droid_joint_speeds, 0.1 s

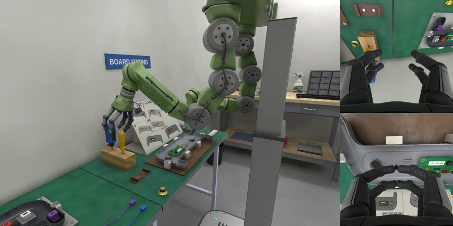R joints -24 -21 14 112 132 126 69, 338 -100 88, 9 -2 -100, 1 100 -2, 3, tips 18 -9 131, 18 10 131, -18 6 130, -18 -6 130. L joints 30 -8 31 109 125 142 4, 446 408 260, 33 19 -93, -2 98 19, 62, tips 18 39 147, 18 -39 147, -18 -39 147, -18 39 147. Torso joints 795. Base. Camera -146 925 519, 51 -82 -25, -85 -52 -1

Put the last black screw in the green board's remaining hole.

[-0.54, 0.44, -0.16, -0.44, 0.09, -0.22, 0.67, 1.00, 0.000, 0.000, 0.000, 0.000, 0.000, 0.000, 0.000, 0.000, 0.000, 0.000, 0.000, 0.000, 0.00, 0.00, 0.00, 0.00, 0.00, 0.00, 0.00, 0.50, 0.000, 0.000, 0.000, 0.000, 0.000, 0.000, 0.000, 0.000, 0.000, 0.000, 0.000, 0.000, 0.000, 0.000, 0.000, 0.00]
